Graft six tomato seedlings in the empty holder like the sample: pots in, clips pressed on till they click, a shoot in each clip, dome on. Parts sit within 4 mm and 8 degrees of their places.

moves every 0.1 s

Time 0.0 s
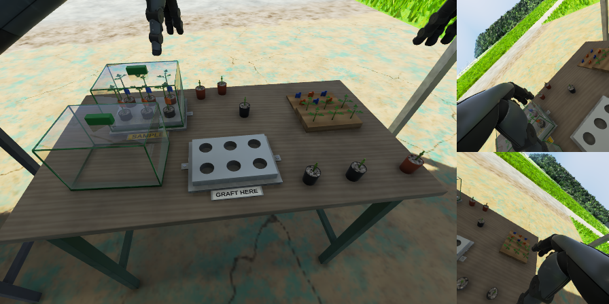C547 R587533337500600501511499599096t517487622i529606624m506607625r482607621e624534246 L467536365500600500489500401096t517513622i529394623m506393625r482393621e398536299 E506547

hold
R500498500 L500498500
R500493500e500493500 L500493500e500493500
R500486500e500485499 L500486500e500486500
R500480499e500480500 L500480499e500480500
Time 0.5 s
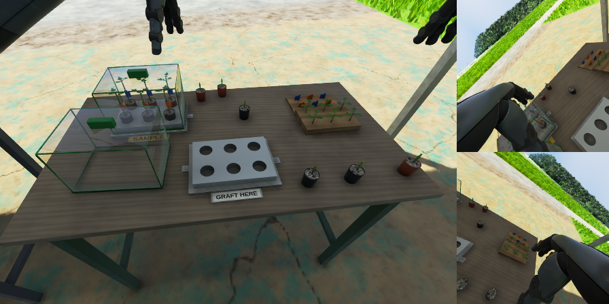C548 R587532337500600501511499599096t517487622i529606624m506607625r482607621e624534246 L467536365500600500489500401096t517513622i529394623m506393625r482393621e398537299 E506547

R500475499e500479502 L500475499e501478501
R500472500e499478504 L500472500e502475501
R500477500e500479502 L500477500e501478500
R500480500e500479500 L499479500e500479500
R499479500e500478499 L500479500e500479500
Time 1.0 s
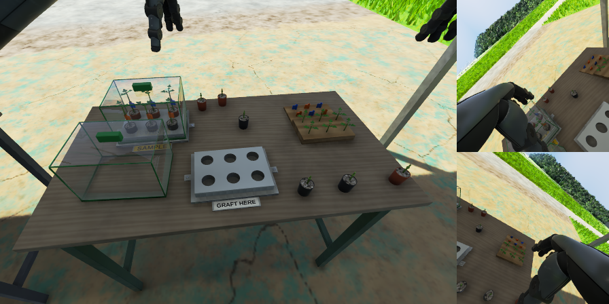C547 R587531337500600501511499599096t517487622i529606624m506607625r482607621e623535247 L467534365500600500489500401096t517513622i529394623m506393625r482393621e398536300 E506547

R499479500e500479500 L500479500e500479500
R500480500e500480500 L500480500e499480500
R500479500e500479500 L500479500e499479500
R500477500e500478500 L500478500e500478500
R500478500e500478500 L500478499e500478500
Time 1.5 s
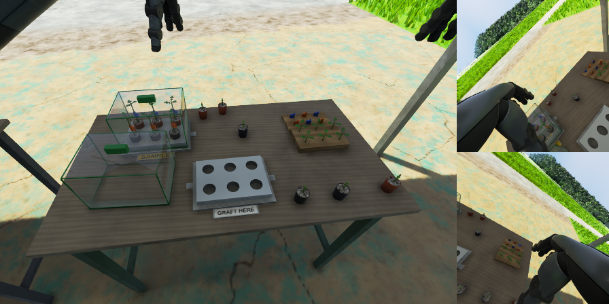C547 R587531337500600501511499599096t517487622i529606624m506607625r482607621e623535247 L467535365500600500489500401096t517513622i529394623m506393625r482393621e398536300 E506547

R500479499e500478499 L500479499e499478500
R500481499e501477497 L500482500e498479499
R500487500e501480495 L499487500e498483498
R500494500e500489497 L499493500
L500498500
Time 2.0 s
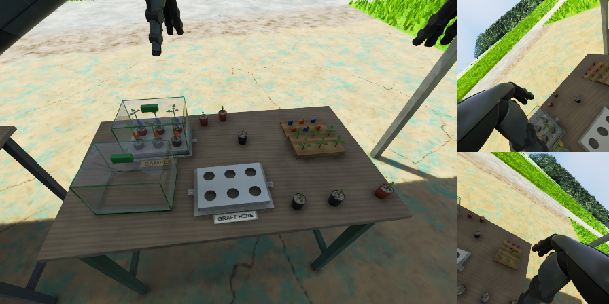C547 R587533337500600501511499599096t517487622i529606623m506607625r482607621e624533246 L467536365500600500489500401096t517513622i529394623m506393625r482393621e398536299 E506547

hold
hold
hold
hold
B500500495
B501500485
